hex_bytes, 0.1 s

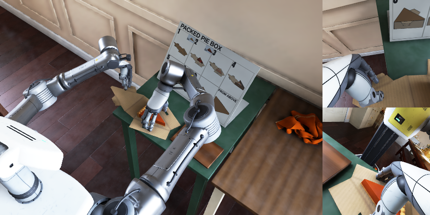R -1 1046 731, -1 100 -1, -62 -1 -78, 104, tips 9 -9 133, 25 113 134, 6 113 135, -11 113 131. L -147 1030 909, 7 86 -50, -30 -46 -84, 11, tips 15 -31 134, 16 -70 136, 7 -47 80, -11 -43 71. Camera 1060, 1 80 60, 100 -1 0

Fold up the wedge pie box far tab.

80080080080080080020D8008008008007DE80A8008008008008008008277AB7E478586A756E57800800800800800800800800800800800800
